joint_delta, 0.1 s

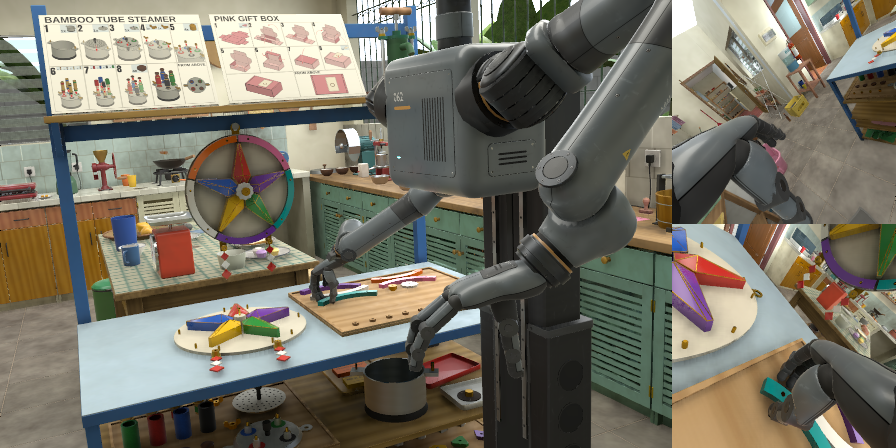R joints -48 25 25 85 23 -25 39, 63 -687 847, -1 0 -100, 43 -91 0, 32, tips 17 22 124, 26 71 124, 6 71 125, -13 40 67. L joints 48 134 -97 134 -159 -17 -123, 300 368 1083, 18 -10 -98, -86 47 -20, 96, tips 17 13 122, 29 -106 123, 6 -107 125, -18 -107 121. Torso joints 852. Base. Camera 699 951 1381, -38 -91 -18, -92 40 -7

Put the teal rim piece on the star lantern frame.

R505502498492501502499501t500500500i500500500m500500500r500500500 L500501501502500502500500 B500500500
